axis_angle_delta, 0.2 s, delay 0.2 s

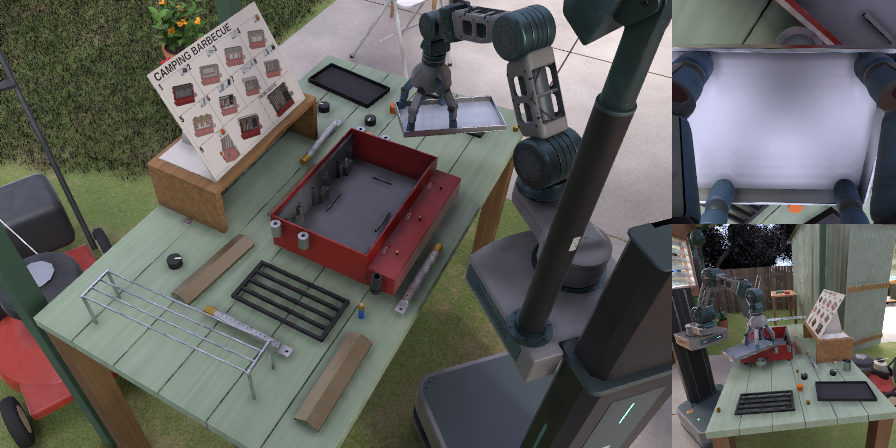R 636 89 192, 1 0 -100, 82 57 1, 143, tips 0 -82 161, 81 0 160, 0 80 161, -79 0 160. Base. Camera -599 712 1167, 67 -19 -72, -29 -96 -1

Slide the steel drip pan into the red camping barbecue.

position: -4.8 7.4 1.0; rotation: -0.01 0.02 1.00 17.3; gripper: 16.0; thumb: 0.0 -4.3 -2.4; index: 5.3 0.0 -3.3; middle: 0.0 5.3 -3.3; ring: -5.5 0.0 -3.3
base: 0.0 0.0 0.0
